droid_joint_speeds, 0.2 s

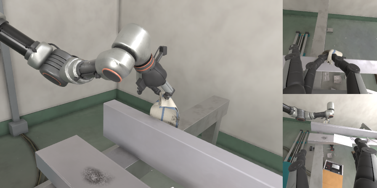R joints 47 27 -26 106 -92 74 -135, 530 -33 998, 17 89 -41, 96 -6 28, 126, tips 0 -75 145, 23 74 147, 0 74 147, -23 74 147. L joints 39 39 -19 80 0 -109 172, 594 665 815, 1 67 -74, 100 -1 0, 0, tips 0 12 145, 23 -88 141, 0 -6 148, -23 -88 141. Torso joints 551. Camera 971 112 1073, -60 71 -37, 74 66 7

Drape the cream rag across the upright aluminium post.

[0.01, 0.00, 0.00, -0.01, 0.00, 0.00, 0.00, 0.00, 0.000, 0.000, 0.000, 0.000, 0.000, 0.000, 0.000, 0.000, 0.000, 0.000, 0.000, 0.000, -0.17, -0.37, 0.17, 0.08, -0.41, -0.07, -0.01, 1.00, 0.000, 0.000, 0.000, 0.000, 0.000, 0.000, 0.000, -0.005, 0.003, 0.000, 0.000, 0.000, -0.001]
